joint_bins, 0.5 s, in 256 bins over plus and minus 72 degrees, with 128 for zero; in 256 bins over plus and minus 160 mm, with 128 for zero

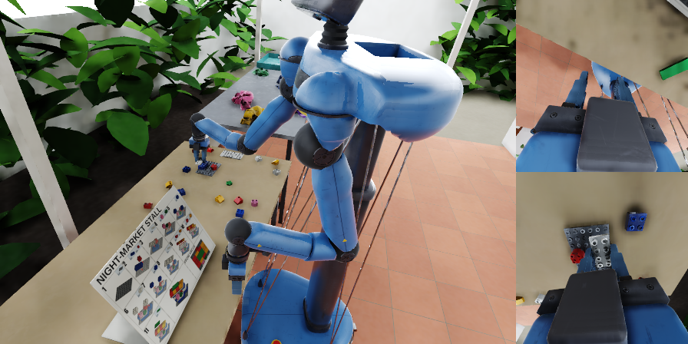R joints 38 28 72 0 -100 -115, 490 -538 69, 0 1 -100, 97 -23 0, 31. L joints 4 -27 136 0 -109 -4, 261 229 86, 0 0 -100, 0 -100 0, 50. Torso joints 656. Base. Camera 244 821 898, -4 -83 -55, -100 1 5

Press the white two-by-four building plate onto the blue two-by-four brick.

133 132 117 128 135 130 1 128 128 128 128 128 128 135 128 128 128 128
